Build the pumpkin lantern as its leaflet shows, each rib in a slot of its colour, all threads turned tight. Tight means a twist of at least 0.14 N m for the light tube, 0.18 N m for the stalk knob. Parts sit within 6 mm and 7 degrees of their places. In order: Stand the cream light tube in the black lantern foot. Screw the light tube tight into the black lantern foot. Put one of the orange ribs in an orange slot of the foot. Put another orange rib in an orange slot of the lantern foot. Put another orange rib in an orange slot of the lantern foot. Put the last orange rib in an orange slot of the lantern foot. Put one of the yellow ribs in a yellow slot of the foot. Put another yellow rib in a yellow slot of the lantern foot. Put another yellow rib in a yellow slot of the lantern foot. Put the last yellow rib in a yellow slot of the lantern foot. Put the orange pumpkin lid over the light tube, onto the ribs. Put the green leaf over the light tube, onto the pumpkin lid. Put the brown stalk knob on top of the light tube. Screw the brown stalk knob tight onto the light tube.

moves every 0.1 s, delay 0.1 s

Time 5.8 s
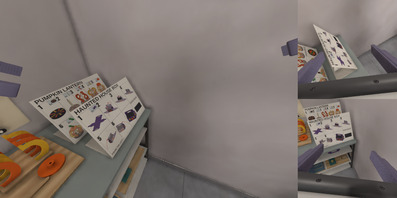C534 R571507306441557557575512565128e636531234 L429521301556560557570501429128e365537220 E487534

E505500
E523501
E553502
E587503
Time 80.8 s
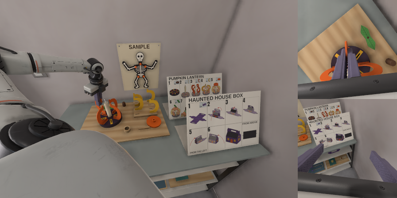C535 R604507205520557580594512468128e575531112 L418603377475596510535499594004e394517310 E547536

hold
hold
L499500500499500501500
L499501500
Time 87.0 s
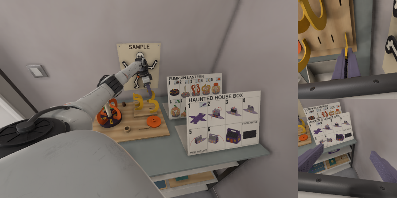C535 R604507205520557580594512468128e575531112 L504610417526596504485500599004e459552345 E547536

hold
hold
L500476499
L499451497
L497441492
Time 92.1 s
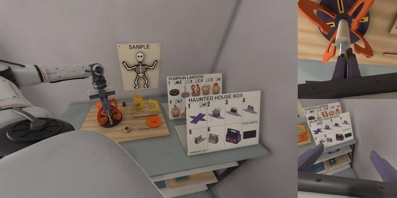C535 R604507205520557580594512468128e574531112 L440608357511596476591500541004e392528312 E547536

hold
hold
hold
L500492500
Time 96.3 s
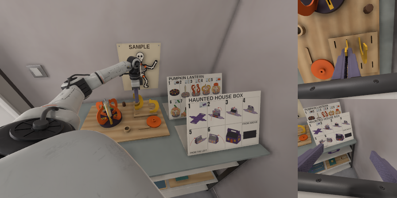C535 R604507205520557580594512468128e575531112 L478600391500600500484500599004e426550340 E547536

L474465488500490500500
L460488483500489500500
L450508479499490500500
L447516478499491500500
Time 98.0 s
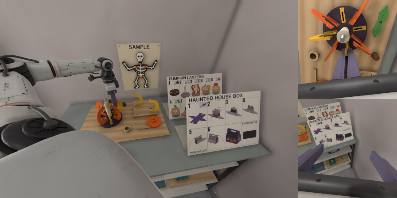C535 R604507205520557580594512468128e575531112 L444605376500600500459500591004e397528319 E547536

L500506500
L500506500
L500506500
L500505500
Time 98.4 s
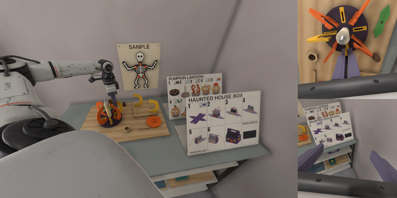C535 R604507205520557580594512468128e575531112 L444607376500600500459500591004e397528319 E547536

hold
hold
L500501500501500500514
hold
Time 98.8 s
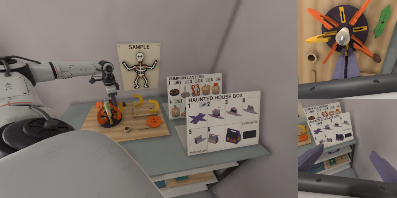C535 R604507205520557580594512468128e574531112 L444608376500600500459500591004e397528319 E547536

hold
hold
hold
hold
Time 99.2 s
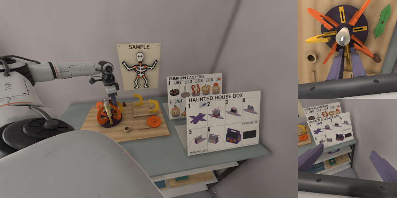C535 R604507205520557580594512468128e575531112 L444608376500600500459500591018e397528319 E547536

L500487500e499504500
L500466500
L500450500
L500446500
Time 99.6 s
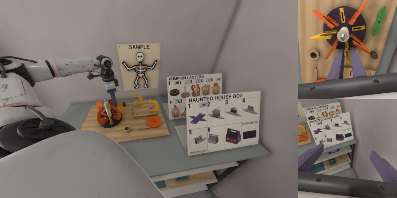C535 R604507205520557580594512468128e574531112 L444596376500600501459499591018e396528318 E547536

L506456510499502502500
L516475527499505505500
L521494536498506506500
L521504534498505505500e548534538
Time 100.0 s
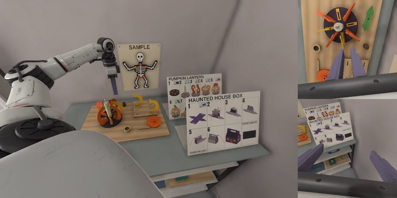C535 R604507205520557580594512468128e574531112 L450583386495600499464499593018e408540330 E547536

L520506530499505505500e543515528
L523506532499506506500e545501524
L528509537499507507500e557498525
L536511532499508508500e561497521
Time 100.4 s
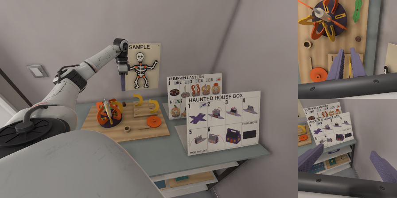C535 R604507205520557580594512468128e575531113 L458585398489599497471499596018e423543339 E547536

L544514516499509509500
L543516503499509508500
L535521496499507506500
L523518495499504504500
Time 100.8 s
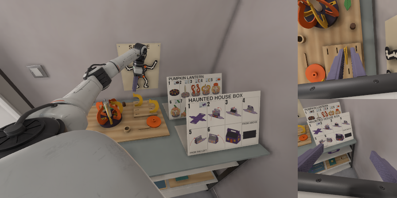C535 R604507205520557580594512468128e575531112 L475592403477597496483500598018e447543346 E547536

L510510498500502502500
hold
hold
hold
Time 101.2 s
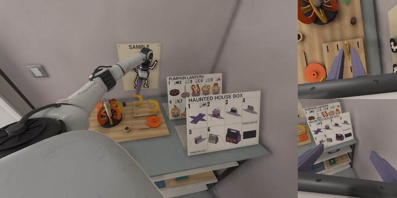C535 R604507205520557580594512468128e575531112 L479596402474596496485500599018e452545346 E547536

L495518499
L490534498
L489535498
L493526499
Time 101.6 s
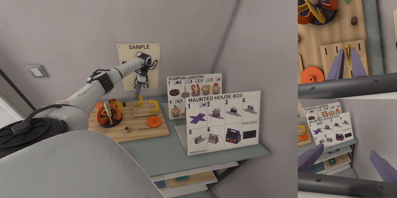C535 R604507205520557580594512468128e575531112 L476606401474596496485500599018e447549345 E547536

L497514499500500499500
hold
hold
L500500500500500500482
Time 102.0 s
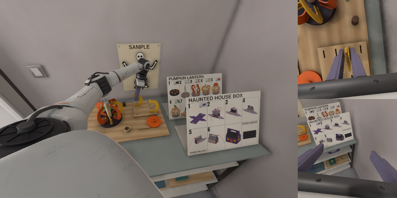C535 R604507205520557580594512468128e575531112 L475610401475597496485500599018e446551345 E547536

hold
hold
hold
hold
hold
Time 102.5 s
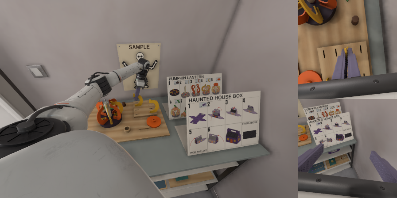C535 R604507205520557580594512468128e575531112 L475610401475597496485500599004e446551345 E547536

hold
hold
L500475500
L499451500499501500500
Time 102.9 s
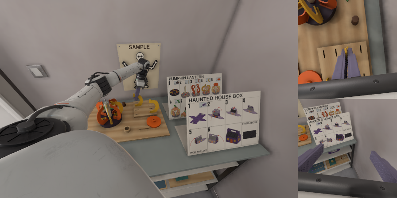C535 R604507205520557580594512468128e575531112 L475609401475597496485500599004e446549345 E547536

L494443496498508498500
L488449492496519496500e478473499
L479463487495531494500e462476492
L473476482493541492500e453488487
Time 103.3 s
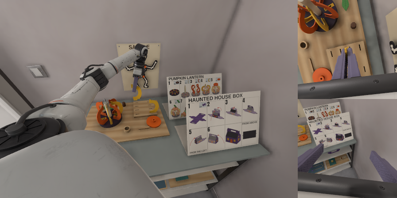C535 R604507205520557580594512468128e575531112 L471586399478598498505503600004e437539344 E547536

L471483479494546492500e451496484
L471484480495546492500
L471483480496547492500
L471482480497547493500
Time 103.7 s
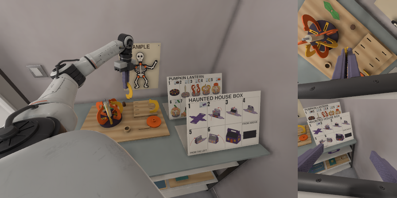C535 R604507205520557580594512468128e575531112 L460579391488599501561506579004e421538338 E547536

L471482481499547493500
L471483481501547493500
L471482480503547494500
L471482480504548495500
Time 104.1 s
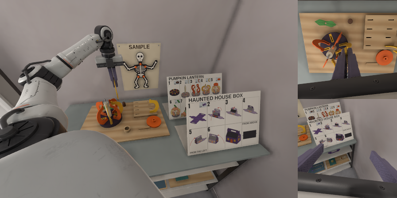C535 R604507205520557580594512468128e575531112 L446570382502600505599497512004e401537324 E547536

L471482480505548495500
L471483481506547495500
L471486481508547496500e477495467
L472492481509546497500e475484458
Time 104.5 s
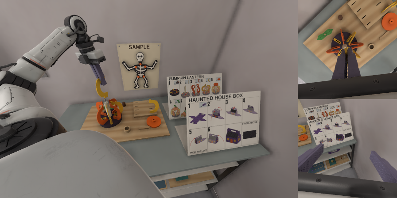C535 R604507205520557580594512468128e575531112 L433563373515599508582492444004e390537311 E547536

Re497498499 L476510483509539498500e476482454
L482531488508530498500e481485455
L490547494504517498500
L496555498
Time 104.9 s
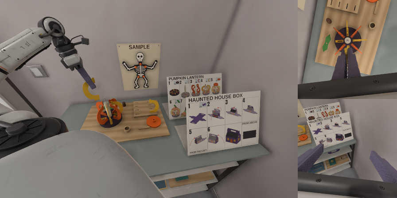C535 R604507205520557580594512468128e574531112 L424568368522597510546499411004e383531296 E547536

L500558500501501500500
L500557500
L500549500e498509496
L499538500
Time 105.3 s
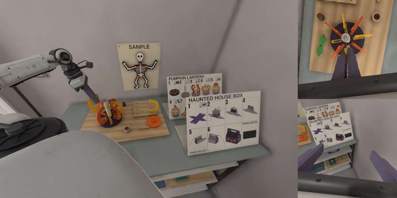C535 R604507205520557580594512468128e574531112 L424595367524597510541500409004e380534290 E547536

L500521500
hold
hold
hold
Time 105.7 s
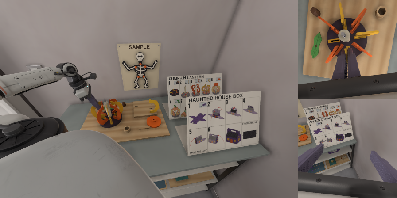C535 R604507205520557580594512468128e574531112 L423603367524597511541500409004e380535289 E547536

L500500500
L500501500
L501503500499499500500
L501504500
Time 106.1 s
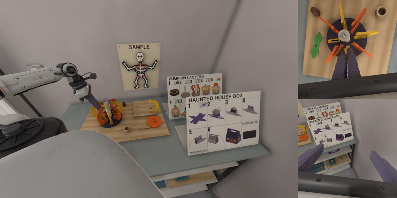C535 R604507205520557580594512468128e574531112 L423603367523597511541500409004e380535289 E547536

L500505500
L499506500
L500506500
L500506500
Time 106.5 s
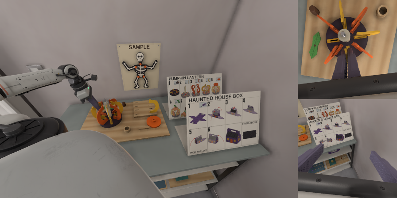C535 R604507205520557580594512468128e574531112 L424606367523597510542500409004e381535290 E547536

L500505500
L500505500
hold
hold
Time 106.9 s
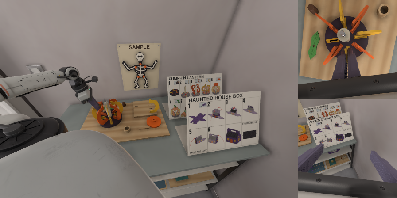C535 R604507205520557580594512468128e574531112 L424608367523597510542500409004e381535290 E547536

hold
L500501500500500501515
hold
hold
L500501500
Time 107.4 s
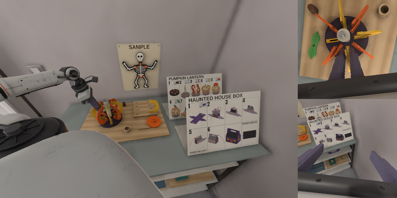C535 R604507205520557580594512468128e574531112 L424608367523597510542500409019e381535290 E547536

hold
hold
L500487500
L500465500
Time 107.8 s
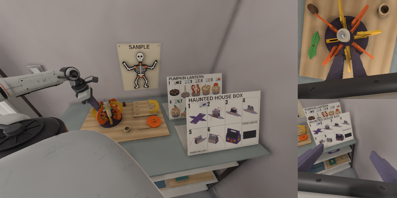C535 R604507205520557580594512468128e574531112 L424606367523597510542500409019e381534290 E547536

L500448500500501500500e501497502
L502444500500502499500
L514454503500503499500
L533473507499504500500
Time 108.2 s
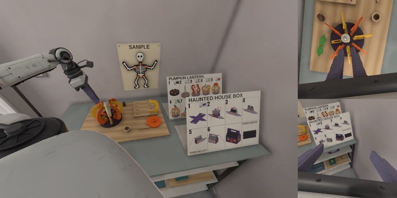C535 R604507205520557580594512468128e575531112 L426584367524597510540500408019e381532292 E547536

L549489510499505500500
L555497511500505500500
L556499512500505500500e519505538
L556500512500504500500e522509539
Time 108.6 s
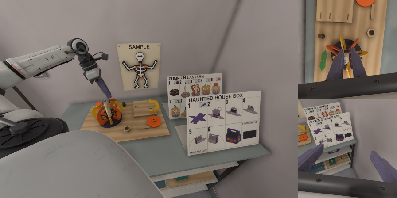C535 R604507205520557580594512468128e574531112 L448581372524597508533500406019e388532308 E547536

L555500512500504500500e526509539
L555500512501504499500e530509538
L555500511501505499500
L555500511500505499500
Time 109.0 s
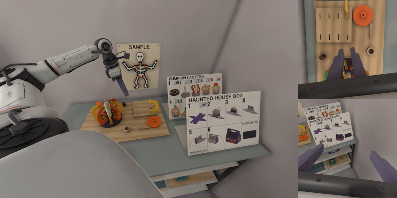C535 R604507205520557580594512468128e574531112 L472581377524597506527500404019e402537325 E547536

L555500511500504499500
L555500512501504500500
L553504511501504500500
L548513510501505499500
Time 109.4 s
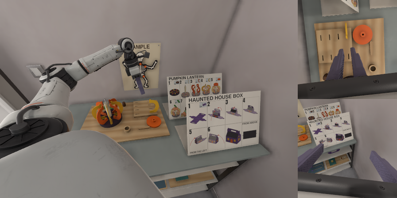C535 R604507205520557580594512468128e574531112 L496582381525597504520499402019e421541338 E547536

L534525507501505499500
L517536504
L505532501500502500500
L500516500
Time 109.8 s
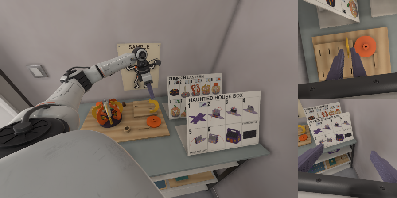C535 R604507205520557580594512468128e574531112 L506593383525597503516500401019e427544341 E547536

L500503500501500499500
hold
hold
L505518501
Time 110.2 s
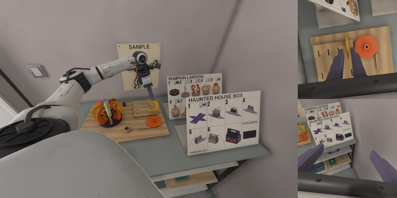C535 R604507205520557580594512468128e574531112 L506595383526597504515500401019e427545340 E547536

L509535501
L509536501
L507526501e504504501
L504514500
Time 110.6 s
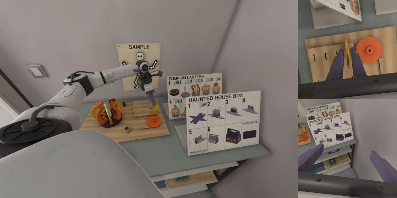C535 R604507205520557580594512468128e574531112 L509609384526597504515500401019e429548341 E547536

hold
hold
L500500500500500500481
L500500500
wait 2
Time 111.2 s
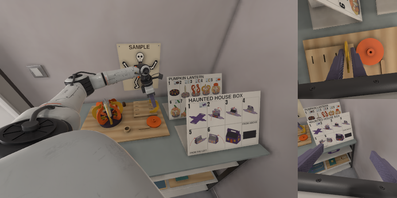C535 R604507205520557580594512468128e574531112 L510610384526597504515500401019e429549341 E547536

hold
hold
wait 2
L500474501499497501500
L498449501499493501500
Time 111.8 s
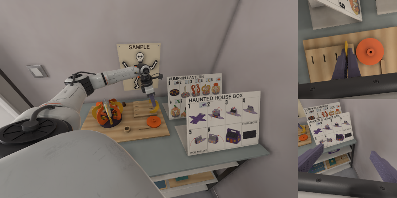C535 R604507205520557580594512468128e574531112 L510609383525597504515500401004e429548341 E547536

L489442500498486502500
L476451500497478503500
L460464501497475504500
L448476501498476504500
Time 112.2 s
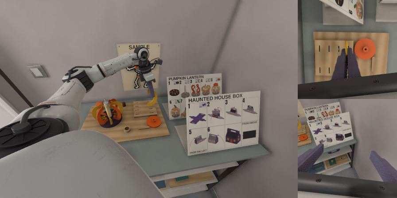C535 R604507205520557580594512468128e574531112 L505588384522597506535498406004e428543341 E547536

L442482501498476503500
L441482500498476502500
L441482500499476502500
L441482501499476503500
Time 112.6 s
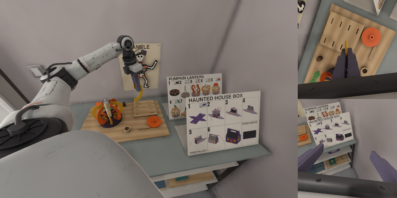C535 R604507205520557580594512468128e574531112 L477578384514598511570498429004e411539332 E547536

L442481501499476503500
L442482501500476502500
L442482501501476502500
L442484501501475502500e481500482
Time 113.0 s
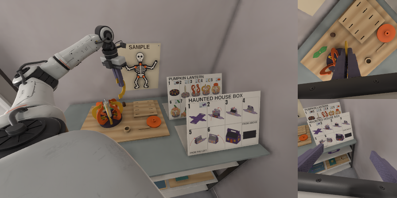C535 R604507205520557580594512468128e574531112 L452570385507599515591500459004e401536324 E547536

L443494501502472501500e481500480
L448510501503469501500e479500476
L466532501504470501500
L485550501504473501500
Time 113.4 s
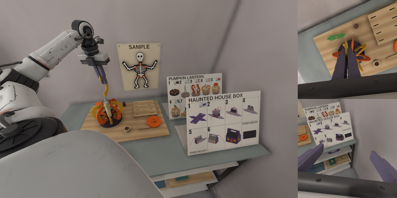C535 R604507205520557580594512468128e574531112 L431568385499598518600502495004e394536317 E547536

L496559501504475500500
L499558501505477499500
L500550500504484499500
L500540500502491499500e499502499
